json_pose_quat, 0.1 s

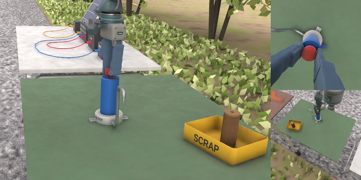R 542 140 959, -1 -1 -100, -42 91 0, 31. Camera 478 -971 1250, 13 94 -30, 99 -12 6
{"arm": {"position": [0.542, 0.140, 0.959], "rotation": [0.004, 0.213, -0.977, 0.002], "gripper": 0.031}}

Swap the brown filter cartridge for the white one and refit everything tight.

{"arm": {"position": [0.549, 0.141, 0.957], "rotation": [0.005, -0.056, -0.998, 0.001], "gripper": 0.022}}
